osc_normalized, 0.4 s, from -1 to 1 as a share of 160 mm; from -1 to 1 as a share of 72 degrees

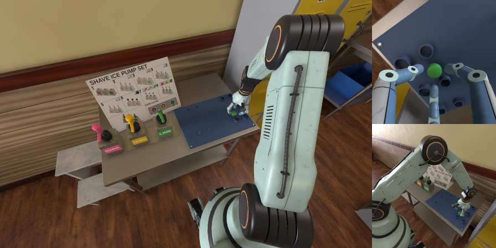R 424 -281 42, 0 0 -100, 86 51 0, 46, tips 0 -31 146, 27 15 147, -27 16 147. Base. Head -21 57. Camera 38 185 703, 51 -20 -84, -36 -93 0

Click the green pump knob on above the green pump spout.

[-0.002, 0.002, -0.105, 0.000, 0.000, 0.000, 0.55, 0.000, 0.042, -0.002, -0.040, -0.027, 0.000, 0.048, -0.031, -0.002, 0.000, 0.000, 0.000, 0.000, 0.000]
